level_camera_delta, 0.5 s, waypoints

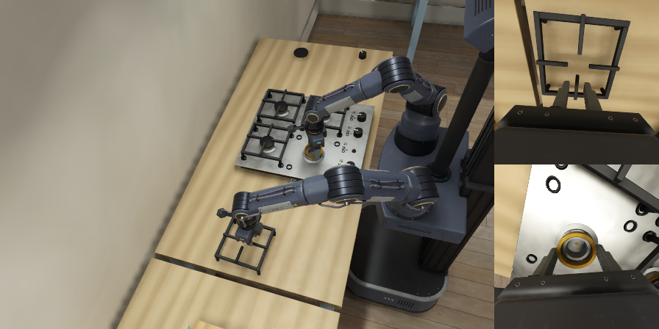R 116 1278 1011, 0 100 0, -20 0 98, 71. L -135 1264 627, 0 100 0, 38 0 93, 26. Base. Camera 2180, -9 80 60, 99 12 0

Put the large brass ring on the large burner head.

R500507500499500500517 L500500500 B500500500
